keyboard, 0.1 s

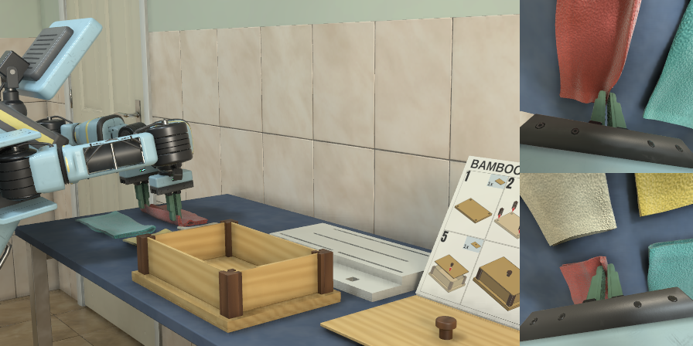R -244 470 2063, 7 100 4, -82 8 -56, 6. L -356 470 2228, 8 100 5, -82 10 -56, 6. Base. Camera 503, 0 17 99, 100 2 0

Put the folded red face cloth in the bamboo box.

R> d3 r14 w1 L> d2 r14 w1 x6
